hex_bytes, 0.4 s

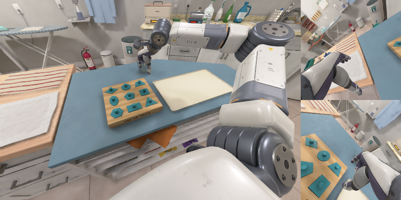R -34 300 528, 0 100 0, -60 0 80, 48, tips 15 4 124, 14 91 126, 6 43 74, -10 41 66, -21 39 60. L -438 139 204, 0 100 0, 54 0 -84, 96, tips 15 12 123, 21 -106 124, 4 -106 125, -13 -107 122, -28 -104 102. Base. Camera 1392, 0 73 68, 100 0 0

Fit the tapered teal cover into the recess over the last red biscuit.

5415A56118017E9AC7792800800800800800800800800800800800800800800800800800800800800800000800800800800800800800800800800800800800800800800800800
